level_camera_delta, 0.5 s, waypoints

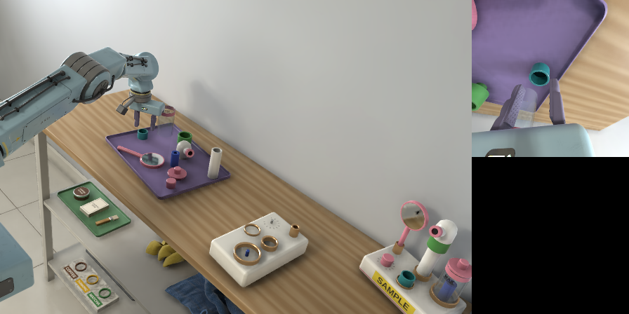R -189 766 1324, 1 100 0, -97 1 23, 42. Base. Camera 818, 9 53 84, 99 -17 0

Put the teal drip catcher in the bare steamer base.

R499523498500499500500 B500500500
